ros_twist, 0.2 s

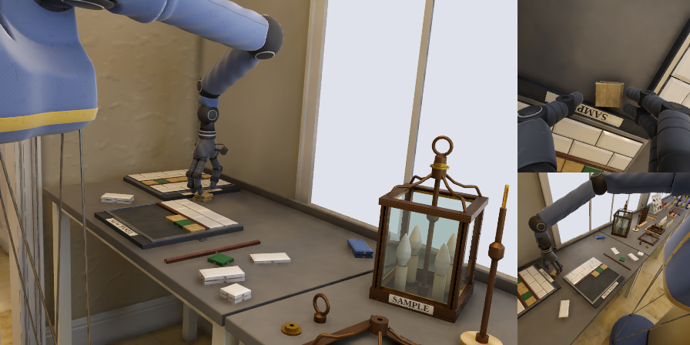R 826 17 49, 0 0 -100, -100 0 0, 69, tips 0 -47 175, 15 45 177, -15 45 177. Base. Camera -726 -1179 553, 83 52 -22, 54 -84 6

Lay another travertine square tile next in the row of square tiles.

twist: {linear: {x: -0.013, y: -0.001, z: -0.021}, angular: {x: -0.03, y: 0.03, z: 0.04}}
gripper: {position: 0.061}
thumb: {thumb_x: 0.000, thumb_y: 0.007, thumb_z: -0.007}
index: {index_x: 0.000, index_y: -0.008, index_z: -0.007}
middle: {middle_x: 0.000, middle_y: -0.003, middle_z: -0.007}
cmd_vel: {linear: {x: 0.000, y: 0.000}, angular: {z: 0.00}}
